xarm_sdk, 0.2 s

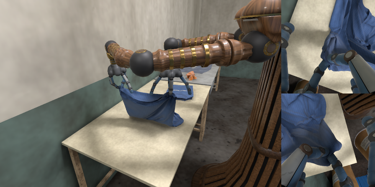R 461 132 1109, 0 0 -100, -33 94 0, 0, tips 0 -10 175, 116 0 177, 0 9 173, -116 0 177. L 821 132 1110, 0 -17 -99, -35 -92 16, 0, tips 0 10 174, 116 0 176, 0 -9 173, -115 0 177. Base. Camera 219 1002 1492, 42 -82 -39, -90 -43 -6
right.set_servo_cartesian([460.9, 131.8, 1109.5, 179.9, 0.0, -160.5])
right.set_gripper_position(0)
right.move_thumb(0.0, -10.3, 174.6)
right.move_index(115.9, -0.1, 176.6)
right.move_middle(0.5, 8.6, 173.2)
right.move_ring(-115.7, -0.1, 177.1)
left.set_servo_cartesian([821.0, 132.2, 1110.1, 170.6, -3.2, -20.0])
left.set_gripper_position(0)
left.move_thumb(0.0, 10.4, 174.5)
left.move_index(116.0, 0.0, 176.5)
left.move_middle(0.4, -9.1, 173.4)
left.move_ring(-115.0, 0.1, 176.9)
base.move(0.0, 0.0, 0.0)

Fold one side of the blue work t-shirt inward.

right.set_servo_cartesian([461.0, 131.8, 1109.5, 179.9, 0.0, -160.5])
right.set_gripper_position(2)
right.move_thumb(0.0, 6.6, 162.7)
right.move_index(116.3, -0.1, 176.2)
right.move_middle(0.1, -15.3, 155.1)
right.move_ring(-115.2, -0.1, 177.5)
left.set_servo_cartesian([822.0, 131.2, 1109.0, 170.7, -3.2, -20.0])
left.move_thumb(0.0, -5.9, 163.0)
left.move_index(115.9, 0.0, 176.2)
left.move_middle(-0.1, 14.9, 155.1)
left.move_ring(-116.0, 0.0, 176.9)
